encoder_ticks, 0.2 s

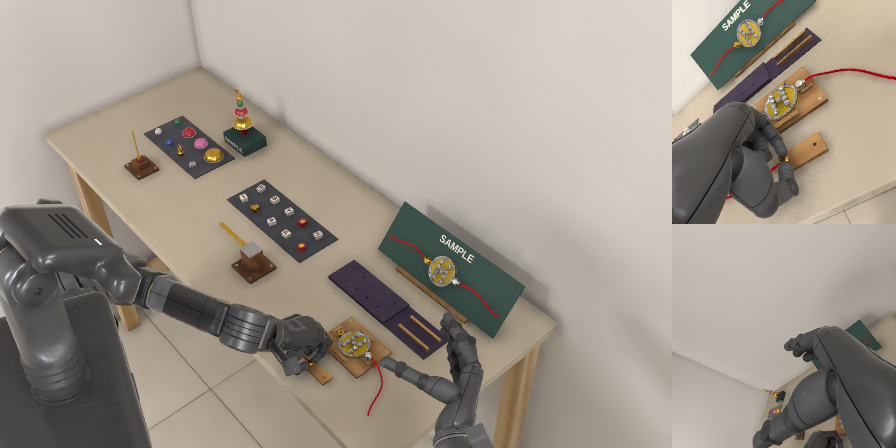R joints 34 28 -17 108 -77 48 -127, 467 -50 346, -28 94 17, 96 29 -5, 96, tips 15 -12 123, 21 106 124, 4 106 125, -13 107 122, -28 104 102. L joints 19 48 -46 128 5 -87 73, 394 229 5, 8 2 -100, -95 -29 -8, 1, tips 17 -33 106, 19 -56 108, 6 -44 72, -10 -40 64, -21 -39 58. Torso joints 279. Camera 115 -667 1228, 26 69 -68, 92 -39 -4
2435,2370,1855,3277,1167,2589,606,96,15,-12,123,21,106,124,4,106,125,-13,107,122,-28,104,102,2265,2592,1528,3508,2104,1062,2877,1,17,-33,106,19,-56,108,6,-44,72,-10,-40,64,-21,-39,58,279

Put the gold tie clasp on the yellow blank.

2435,2370,1855,3277,1167,2589,606,96,15,-12,123,21,106,124,4,106,125,-13,107,122,-28,104,102,2267,2593,1529,3512,2106,1059,2876,0,18,-36,105,19,-52,107,6,-44,69,-10,-40,61,-20,-39,56,279
